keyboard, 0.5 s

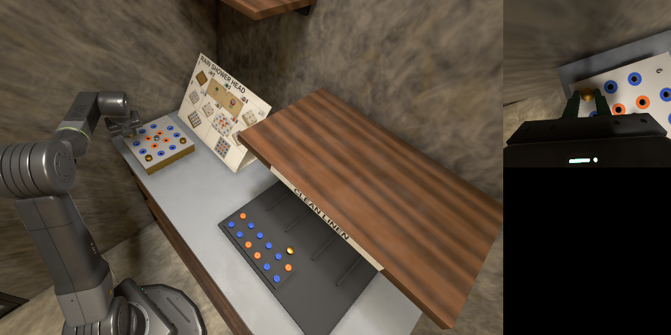R -413 735 692, -18 93 33, 88 0 47, 27. Base. Camera 803, 8 79 60, 100 -10 0

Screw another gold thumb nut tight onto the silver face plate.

> a3 r1 w10
